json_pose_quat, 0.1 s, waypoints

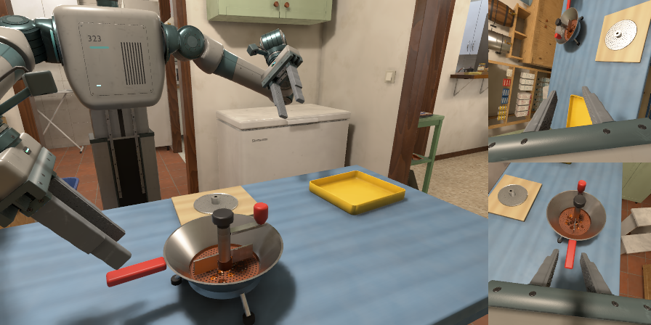R 771 -111 123, 1 57 -83, 100 -1 0, 48. L 523 363 239, 72 -26 -64, -69 -25 -68, 56. Base. Camera 1139 -117 346, -83 45 -32, 48 88 -1
{"right": {"position": [0.771, -0.111, 0.123], "rotation": [0.207, -0.679, -0.672, -0.211], "gripper": 0.048}, "left": {"position": [0.523, 0.363, 0.239], "rotation": [0.151, -0.683, 0.594, -0.397], "gripper": 0.056}, "base": [0.000, 0.000, 0.000]}

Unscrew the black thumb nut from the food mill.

{"right": {"position": [0.779, -0.117, 0.115], "rotation": [0.183, -0.690, -0.676, -0.184]}, "left": {"position": [0.564, 0.314, 0.227], "rotation": [0.178, -0.596, 0.718, -0.311]}}
